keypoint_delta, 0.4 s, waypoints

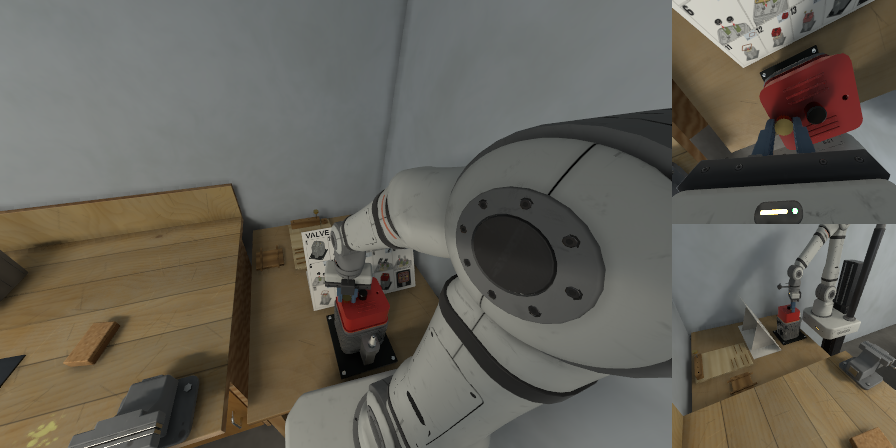R 30 542 340, 0 100 -1, 100 0 -8, 25. Base. Camera 785, 0 64 77, 100 0 0

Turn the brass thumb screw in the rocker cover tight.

R500499503532500513466500487 B500500500
